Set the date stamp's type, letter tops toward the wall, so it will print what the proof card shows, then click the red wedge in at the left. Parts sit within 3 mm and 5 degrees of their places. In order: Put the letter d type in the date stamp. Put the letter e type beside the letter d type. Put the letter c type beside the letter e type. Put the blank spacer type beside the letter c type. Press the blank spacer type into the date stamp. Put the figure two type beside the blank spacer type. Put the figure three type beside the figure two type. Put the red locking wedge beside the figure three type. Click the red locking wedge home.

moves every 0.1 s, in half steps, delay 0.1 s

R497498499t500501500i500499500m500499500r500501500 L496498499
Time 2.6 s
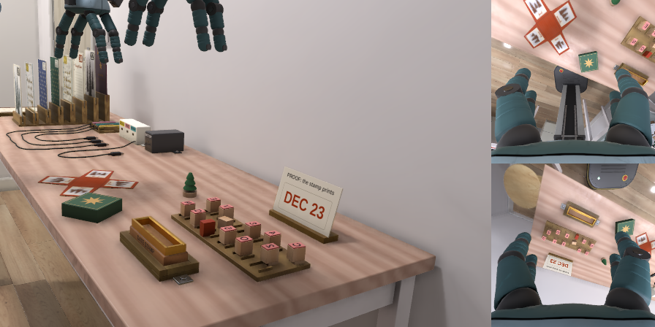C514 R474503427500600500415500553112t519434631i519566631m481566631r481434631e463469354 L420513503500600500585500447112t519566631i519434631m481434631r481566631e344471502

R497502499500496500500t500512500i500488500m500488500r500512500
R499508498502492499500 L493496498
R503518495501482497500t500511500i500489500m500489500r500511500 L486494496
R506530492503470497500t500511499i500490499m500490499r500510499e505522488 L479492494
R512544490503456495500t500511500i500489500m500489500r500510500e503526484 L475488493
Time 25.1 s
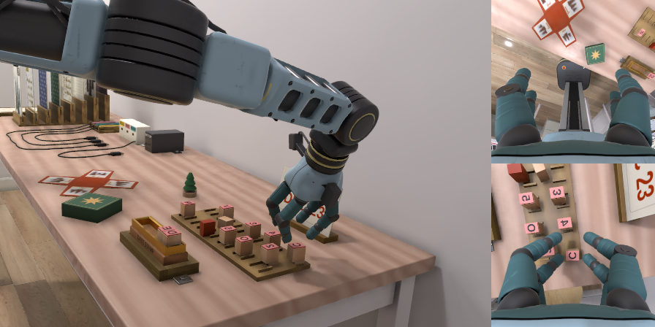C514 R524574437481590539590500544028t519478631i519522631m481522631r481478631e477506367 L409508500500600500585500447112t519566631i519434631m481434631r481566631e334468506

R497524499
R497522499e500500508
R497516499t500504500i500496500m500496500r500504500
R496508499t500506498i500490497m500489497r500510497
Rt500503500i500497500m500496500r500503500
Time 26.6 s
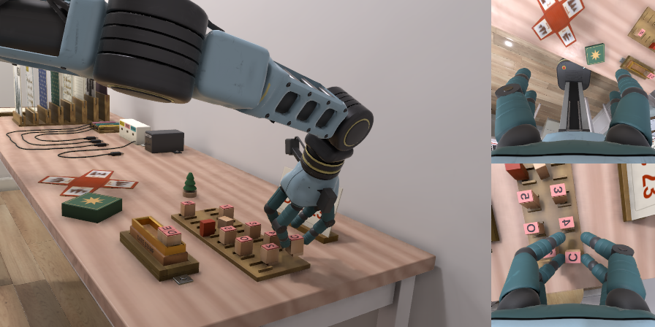C514 R522574437481590539590500543020t519482631i519518631m481519631r481481632e476505365 L409508500499600500585500447112t519566631i519434631m481434631r481566631e334468506

R372434499500490500500
R350444497501488502500m500498500
R336466499501488502500r500502500
R334486498501488502500
R344502499501488502500m500497500
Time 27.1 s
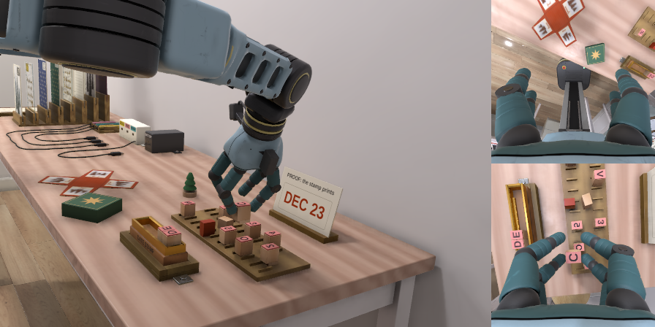C514 R497562436480590538587499549020t519482631i519518631m481519632r481481631e469499350 L409508500499600500585500447112t519566631i519434631m481434631r481566631e334468506

R363512497501488504500r500502499
R394512498m500497499e486498483
R426510498501494504500e493504490
R458506499
Rr500503499
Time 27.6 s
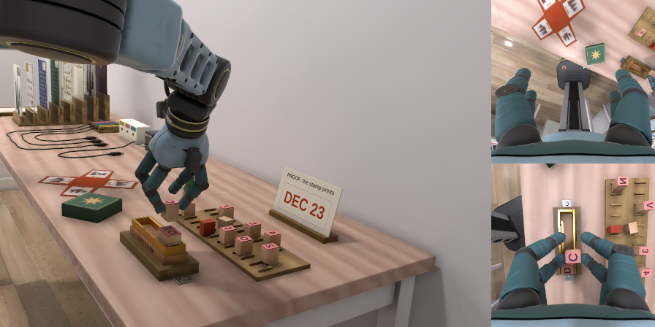C514 R471564436477590537584499554020t519482631i519518631m481519632r481481631e465497344 L409508500499600500585500447112t519566631i519434631m481434631r481566631e334469506

hold
Rm500497499
hold
hold
R497504499
R497510499499502498500
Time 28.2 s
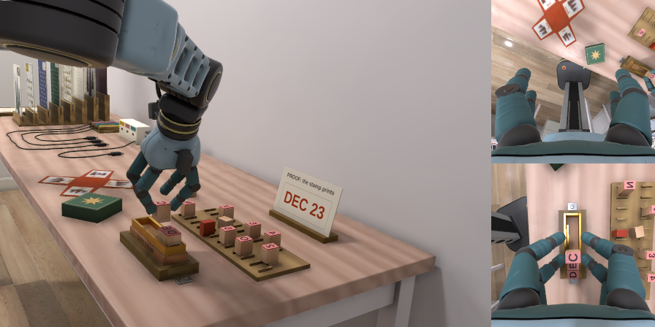C514 R468564436476590537584500555020t519482631i519518631m481519631r481481631e464497343 L409508500500600500585500447112t519566631i519434631m481434631r481566631e334468506

R497518497r500504500
R499524496
R499528496
R501528496m500497498r500504499
R501524496
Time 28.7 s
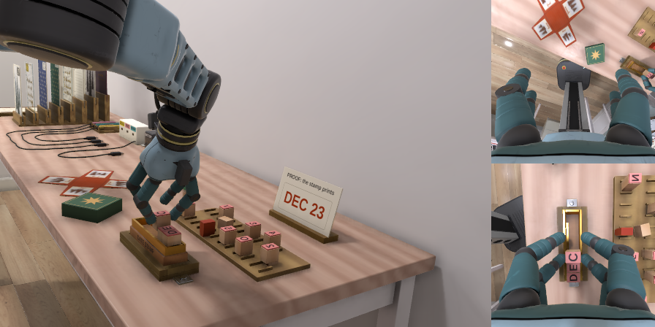C514 R468569436477590537584499554020t519482631i519518631m481519631r481481632e465497344 L409508500500600500585500447112t519566631i519434631m481434631r481566631e334468506

R501520496
R499514496r500504498
R497508499500500500500
R497504499
Rm500496500
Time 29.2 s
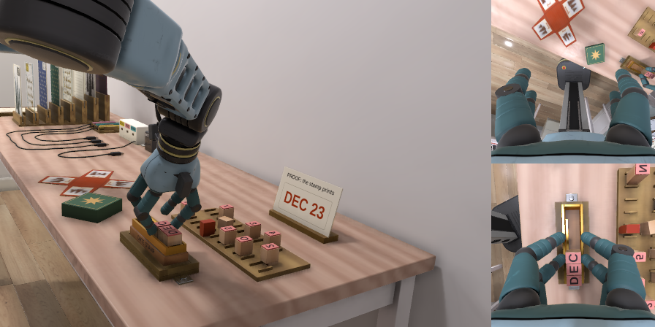C514 R469573435477590537584500554020t519482631i519518631m481519630r481482631e465497344 L409508500500600500585500447112t519566631i519434631m481434631r481566631e334468506

hold
hold
hold
Rt500495500i500505500m500501499r500498499
Rr500497499
Rm500502499r500497499
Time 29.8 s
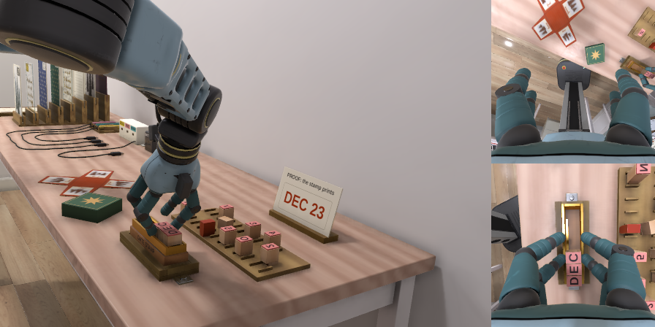C514 R469573435477590537584500554022t519481631i519519631m481519631r481481631e465497345 L409508500500600500585500447112t519566631i519434631m481434631r481566631e334468506

Rm500502500r500497500
R497496499m500503500r500497501
R498492501m500502501r500498501
R498484501
R499474503500502500500
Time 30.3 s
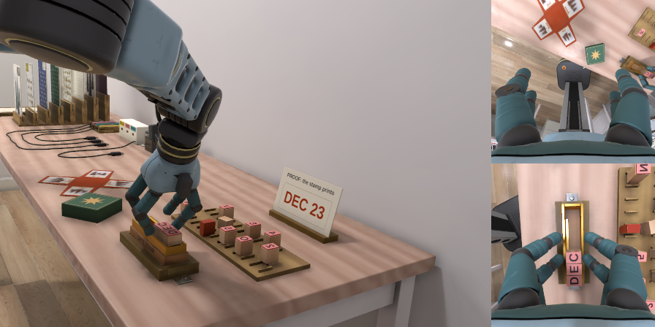C514 R469573435477590537584500554030t519477631i519523631m481522631r481477631e465497344 L409508500500600500585500447112t519566631i519434631m481434631r481566631e334468506

R502468506500506500500
R511468515500520500500
R524474530500538500500
R538484549500558500500
R551494563500576500500
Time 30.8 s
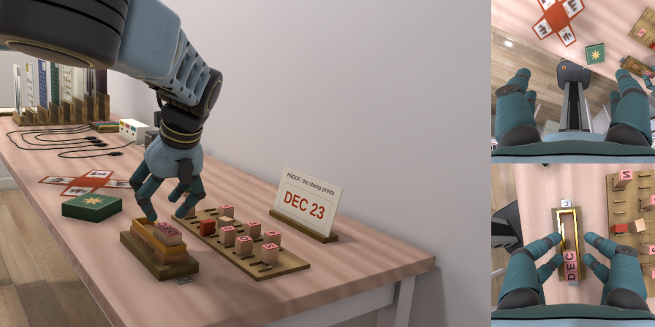C514 R472567438482590539591500542030t519477631i519523631m481523631r481477631e466497345 L409508500500600500585500447112t519566631i519434631m481434631r481566631e334468506

R561502575500590500500
R570510581502600499500
R572516582501604497500
R570522581501604497500
R563524574501594497500
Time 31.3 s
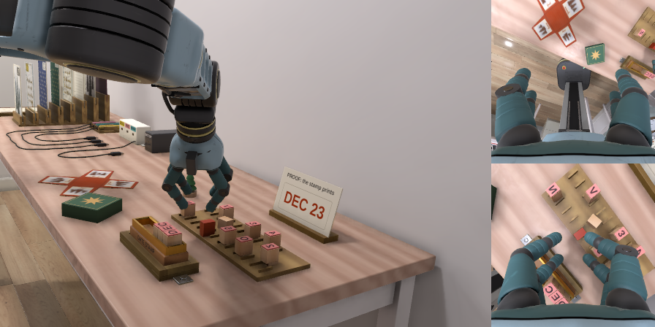C514 R486569454509591542598501478030t519477631i519523631m481523631r481477631e474502359 L409508500500600500585500447112t519566631i519434631m481434631r481566631e334468506

R555524562503582497500
R540520546501562496500
R527514531501544496500
R514508517501526497500
R506502506501512497500
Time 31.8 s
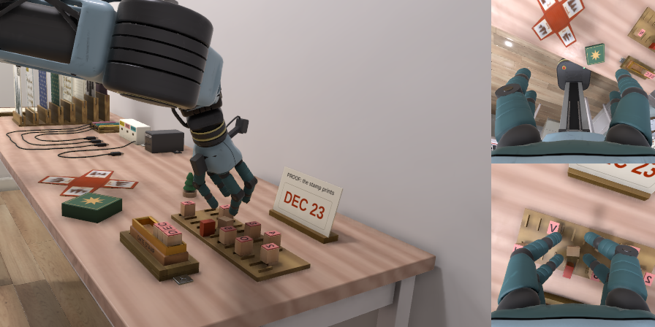C514 R496573465528590533577500436030t519477631i519523631m481523631r481477631e478508371 L409508500499600500585500447112t519566631i519434631m481434631r481566631e334468506

R500500500
hold
hold
hold
R496508499
R496516499
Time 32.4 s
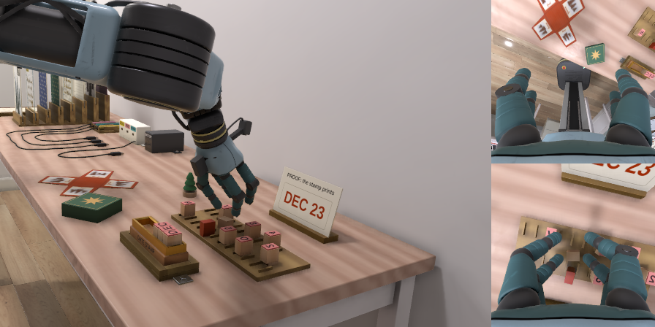C514 R497574466530590532573500432030t519477631i519523631m481523631r481477631e478508373 L409508500500600500585500447112t519566631i519434631m481434631r481566631e334468506

R496526499
R497528499500502500500e502504512
R497524499e502504512
R497516499t500505500i500495500m500495500r500505500e502498506
R498508501e501500504
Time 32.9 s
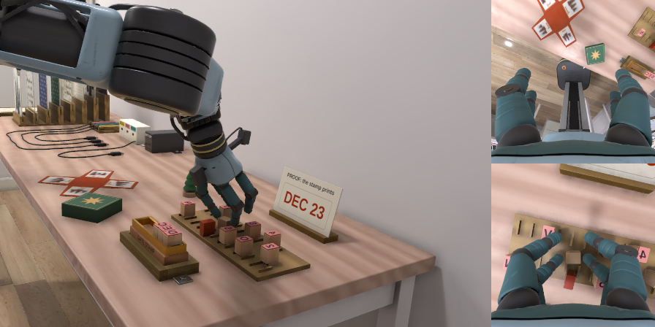C514 R497579465531590532572500431030t519477631i519523631m481523631r481477631e478509374 L409508500499600500585500447112t519566631i519434631m481434631r481566631e334468506

Rt500503499i500497499m500496499r500503499
Rt500509497i500486496m500485495r500514496
R497498499t500501500i500499500m500499500r500502500
R497490499t500499501
R496480499
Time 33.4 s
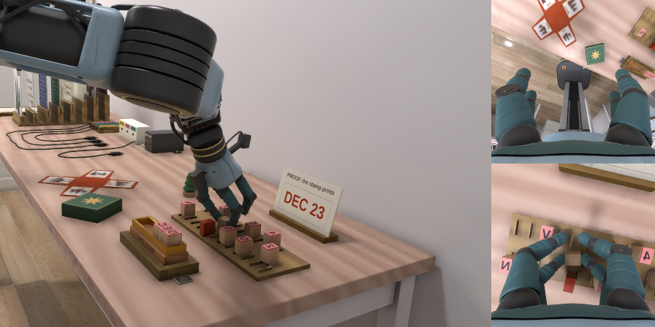C514 R497580466531590532572500431011t519486630i519513629m481518631r481481631e478509374 L409508500499600500585500447112t519566631i519434631m481434631r481566631e334468506

R495464497500498500500
R492452496500492500500r500502500
R481442487500478500500
R467440477500462500500m500499499
R451446463500442500500
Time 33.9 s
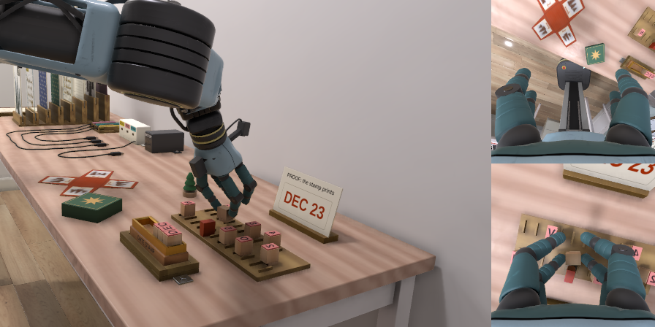C514 R496573465529590533575500434019t519482631i519518631m481519632r481481631e478507372 L409508500499600500585500447112t519566631i519434631m481434631r481566631e334468506

R437458453500424500500m500498499
R425476442498408501500
R416488434498398501500r500502499
R413496431499394503500
R415498430501396502500m500497499
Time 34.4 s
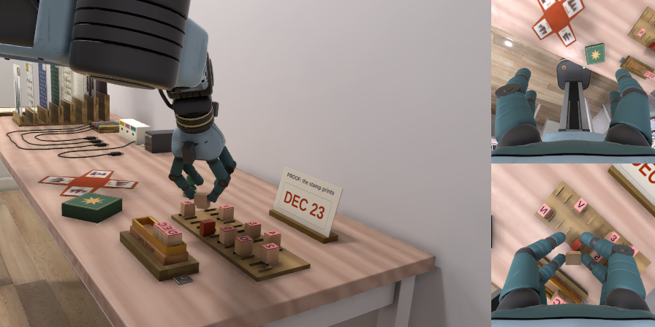C514 R483565455509590543598499482020t519482631i519518631m481519631r481481631e473501357 L409508500499600500585500447112t519566631i519434631m481434631r481566631e334468506

R421498437501404502500
R432498444501416502500r500503500
R447500458499436503500
R463500470499456503500m500497500
R478500484499474503500r500503499
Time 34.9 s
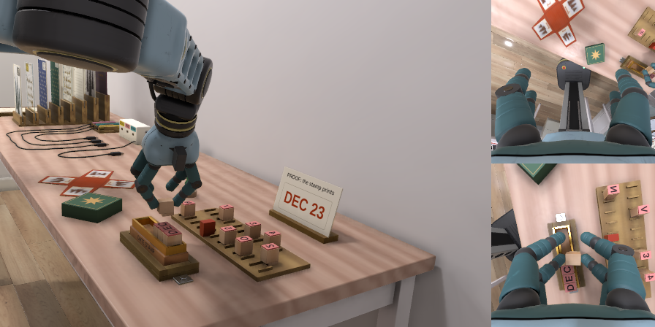C514 R467565442479590538587499549020t519482631i519518631m481519631r481481632e467498347 L409508500500600500585500447112t519566631i519434631m481434631r481566631e334468506

R489500491
R495498497500496500500
hold
R497498499m500496499
hold
R497502499
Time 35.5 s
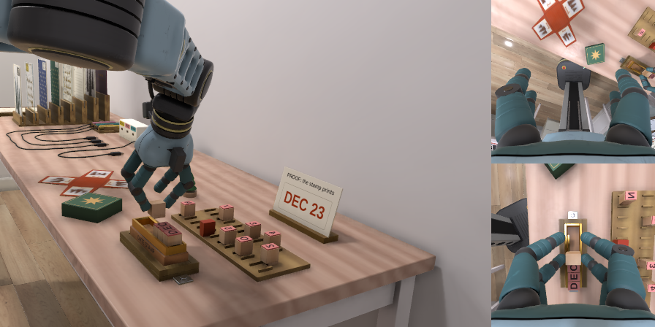C514 R465565440476590536583500555020t519482631i519518631m481519631r481481631e467497347 L409508500500600500585500447112t519566631i519434631m481434631r481566631e334468506

R499508498
R499516498
R499524496
R499528496r500503498
R500528494m500496498
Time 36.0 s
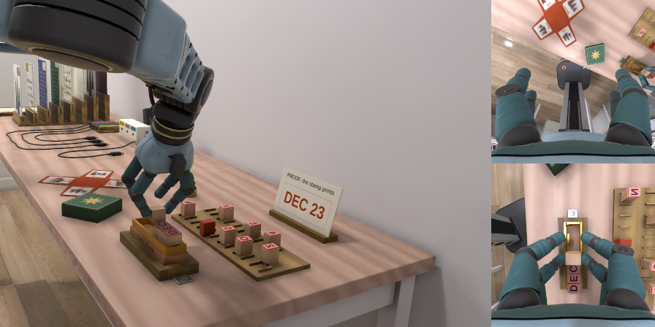C514 R465568440476590536583500555020t519482631i519518631m481519631r481481631e467498347 L409508500500600500585500447112t519566631i519434631m481434631r481566631e334468506

R501526496
R501522496
R499516498r500504499
R497510499
Rm500496499r500504500
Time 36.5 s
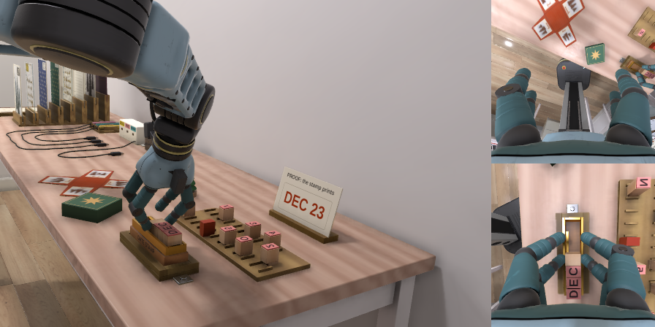C514 R466573439476590536583500555020t519482631i519518631m481518631r481481630e468498348 L409508500500600500585500447112t519566631i519434631m481434631r481566631e334468506

R497502499
hold
hold
hold
Rt500494500i500506500m500503500r500498499
Rm500504500r500497499
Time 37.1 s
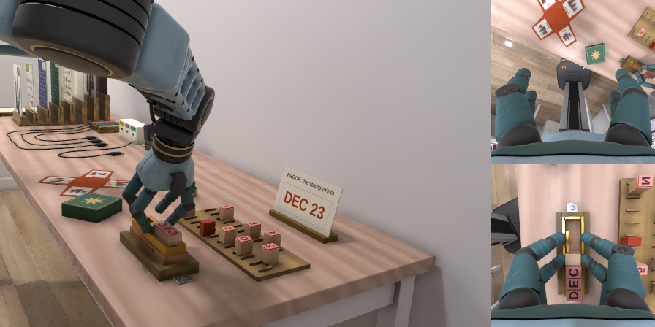C514 R466574439476590536583500555020t519482631i519518631m481518631r481481631e468498348 L409508500500600500585500447112t519566631i519434631m481434631r481566631e334468506

Rm500505500r500496499
Rr500496500
hold
hold
R497494499
R497488499
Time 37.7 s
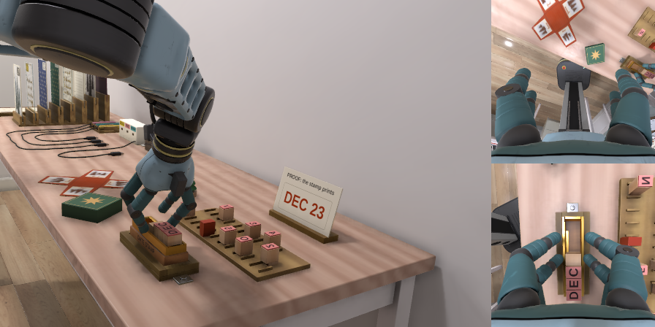C514 R466574439476590536583500555031t519476631i519524631m481524631r481477631e468498348 L409508500500600500585500447112t519566631i519434631m481434631r481566631e334468506

R497478499
R497470499
R506466498
R522470497
R553480494
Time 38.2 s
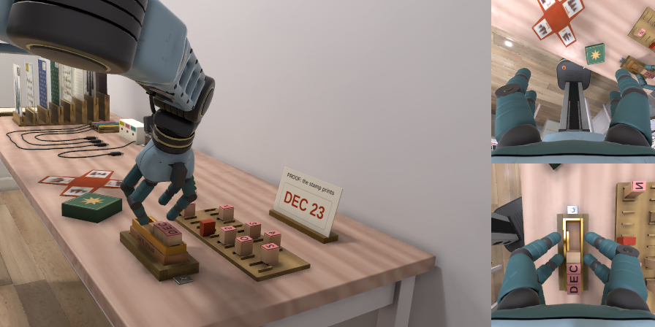C514 R466570439476590536583500555031t519476631i519524631m481524631r481476631e467497347 L409508500499600500585500447112t519566631i519434631m481434631r481566631e334468506

R589488491
R622496487
R645500482
R651510482
R647522481
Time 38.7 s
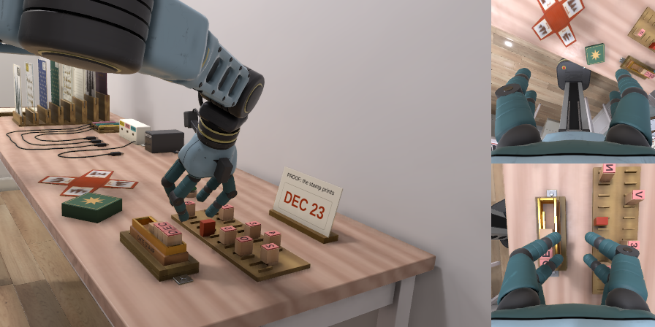C514 R485567437475590536583500555031t519476631i519524631m481524631r481476631e469498349 L409508500500600500585500447112t519566631i519434631m481434631r481566631e334468506

R625530484
R594532487
R558526492
R528516495
hold
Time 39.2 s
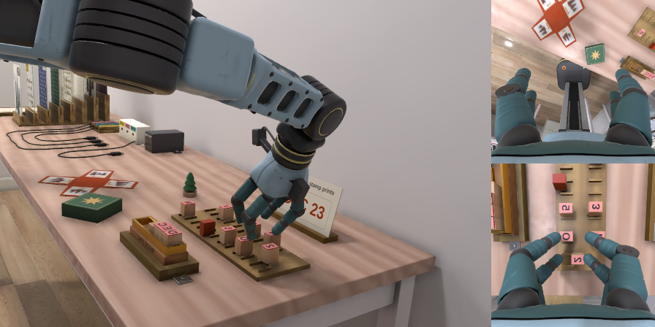C514 R510573434475590537583501556031t519476631i519524631m481524631r481476631e474503359 L409508500500600500585500447112t519566631i519434631m481434631r481566631e334468506

hold
hold
hold
R500506500
R500514500500502500500
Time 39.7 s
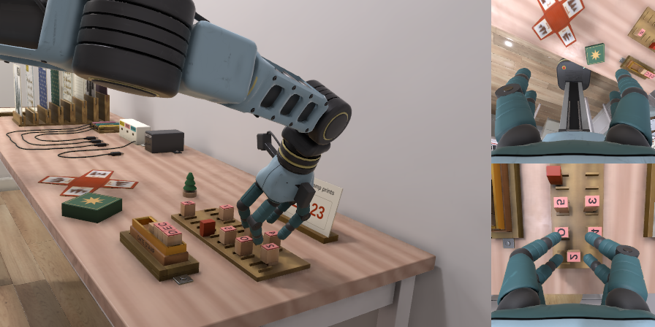C514 R511574434476590536583500555031t519476631i519524631m481524631r481476631e474503360 L409508500500600500585500447112t519566631i519434631m481434631r481566631e334468506

R498522501
R496524499
R496520499
R497514499t500505500i500496500m500496500r500504500
hold
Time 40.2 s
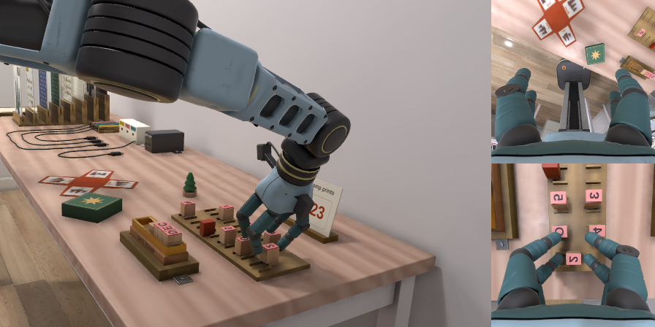C514 R512578434476590536584500555031t519476631i519524631m481524631r481476631e475504361 L409508500500600500585500447112t519566631i519434631m481434631r481566631e334468506

Rt500505500i500496500m500496500
Rt500503499i500497499m500497499r500503499
Rt500508497i500488496m500488496r500512496
Rt500513494i500480492m500480492r500520492
Rt500512496i500482493m500480493r500519493
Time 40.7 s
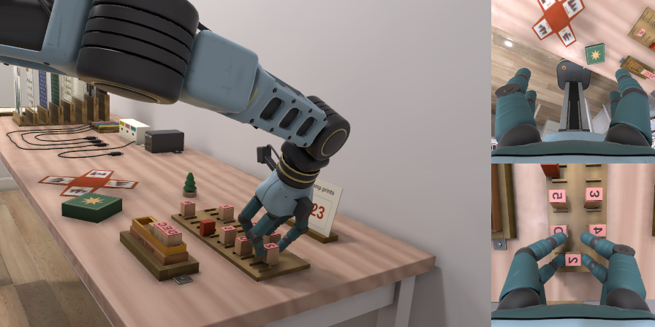C514 R512579434476590537584500555007t519488628i519511628m481518630r481482630e475505361 L409508500500600500585500447112t519566631i519434631m481434631r481566631e334468506

R497490499t500494503i500507503m500501501r500499501
R496480499r500499502
R484464503i500512505m500501501
R468450506t500496501
R441440512
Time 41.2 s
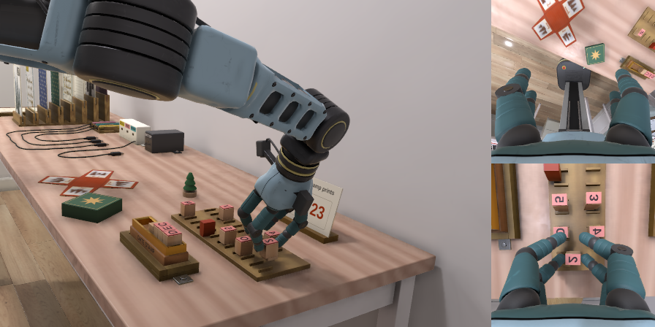C514 R511576434476590537584500555017t519483631i519517630m481519631r481480632e474504360 L409508500499600500585500447112t519566631i519434631m481434631r481566631e334468506

R413436517
R386442523r500502500
R365452526m500498500
R356470529501498502500r500502499
R353486527501498502500
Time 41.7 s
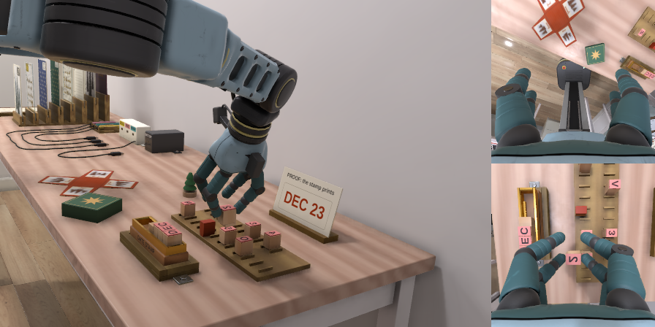C514 R491564439477590536584499554020t519482631i519518631m481519632r481481632e471499352 L409508500499600500585500447112t519566631i519434631m481434631r481566631e334468506

R364496526
R379502523m500497499r500502499
R407504517
R433506513
R463504508
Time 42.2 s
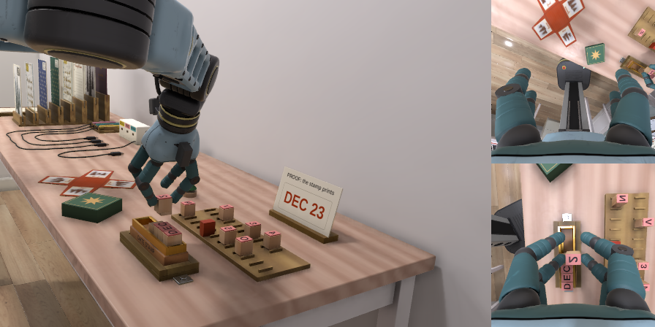C514 R466564444477590536584499555020t519482631i519518631m481519632r481481631e469497349 L409508500499600500585500447112t519566631i519434631m481434631r481566631e334468506

hold
R492498500
R496498499m500497499r500503499
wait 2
R497504499
R499512498500498500500
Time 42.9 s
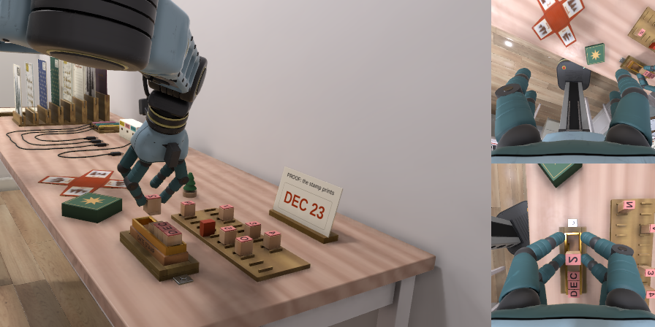C514 R463564444476590536583500555020t519482631i519518631m481519631r481481631e469498350 L409508500500600500585500447112t519566631i519434631m481434631r481566631e334468506

R499520496
R501526496
R499528496
R501528496r500503499
R499524496
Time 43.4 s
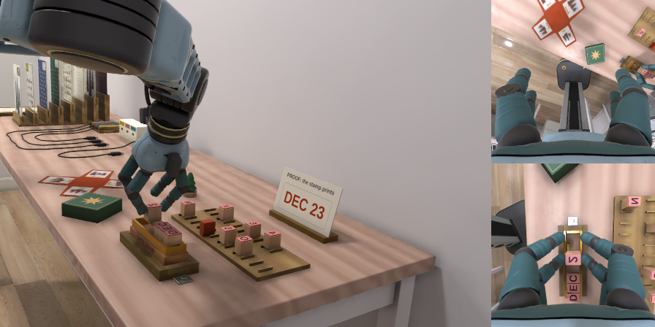C514 R463569444475590536583500556020t519482631i519518631m481519631r481481631e470498351 L409508500500600500585500447112t519566631i519434631m481434631r481566631e334468506

R501518496m500497498
R499512496
R499508498m500496498
R497504499r500504499
hold
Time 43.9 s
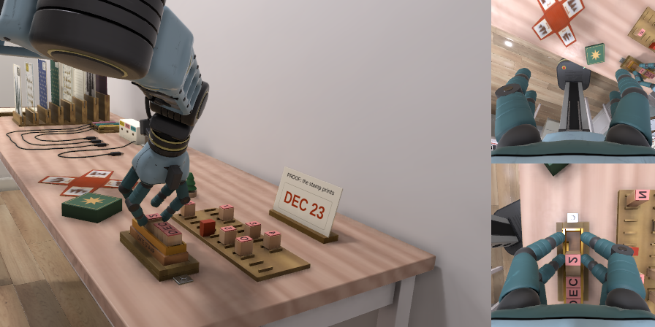C514 R464573443475590536583500556020t519482631i519518631m481518630r481481631e470499351 L409508500500600500585500447112t519566631i519434631m481434631r481566631e334468506

Rm500497500
hold
hold
hold
Rt500494500i500506500m500502499r500498499
